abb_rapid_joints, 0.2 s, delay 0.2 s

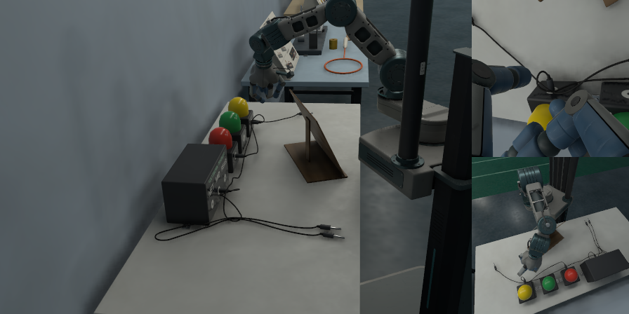R joints -6 -55 35 85 37 50 -64, 571 333 170, 36 -14 -92, -2 99 -16, 34, tips 0 -41 157, -24 0 99, 0 11 157, -21 0 125. Torso joints 589. Base. Camera -1146 994 833, 86 -27 -44, -32 -94 -6
MoveAbsJ [-5.8,-54.7,34.7,85.4,37.3,50.4,-63.7], vmax, fine, tool0;
g_MoveTo 33.6;
Set_thumb [0.0,-41.1,157.4];
Set_index [-23.6,0.0,98.6];
Set_middle [0.0,11.5,157.3];
Set_ring [-21.2,0.0,124.7];
Set_torso [589.1];
Set_base [0.0,0.0,0.0];

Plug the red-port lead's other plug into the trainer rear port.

MoveAbsJ [-2.8,-50.7,36.4,88.1,37.3,45.2,-93.1], vmax, fine, tool0;
g_MoveTo 33.7;
Set_thumb [0.0,-40.8,157.6];
Set_index [-23.7,0.0,98.8];
Set_middle [0.0,11.2,157.1];
Set_ring [-20.3,0.0,125.0];
